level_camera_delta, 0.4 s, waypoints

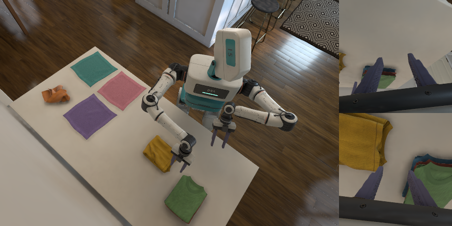R 152 1227 298, -12 96 -25, 80 -6 -60, 60. L 408 1201 434, -10 81 -58, 99 0 -16, 60. Base. Camera 2128, 8 88 47, 100 -9 0

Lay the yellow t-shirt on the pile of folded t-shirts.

R487500506500503500500 L494500499500501500500 B500500505
